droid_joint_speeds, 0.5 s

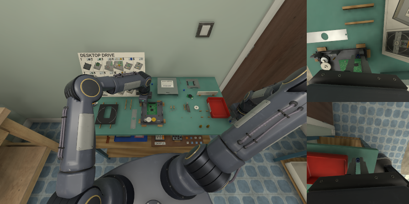R joints 61 27 1 100 -18 36 -133, 258 -572 32, 0 -1 -100, -100 8 0, 12. L joints -20 72 20 66 -43 62 -60, 521 -91 34, 0 0 -100, 91 -42 0, 19. Torso joints 541. Base. Head -15 54. Camera 43 -21 724, 56 -15 -82, -26 -97 0

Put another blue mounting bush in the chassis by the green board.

[-0.33, -0.20, -0.02, 0.22, -0.11, 0.07, 0.39, 1.00, 0.16, -0.29, -0.02, 0.13, 0.09, 0.08, 0.04, 0.82, 0.000, 0.000, 0.000, 0.000, 0.00, 0.00]
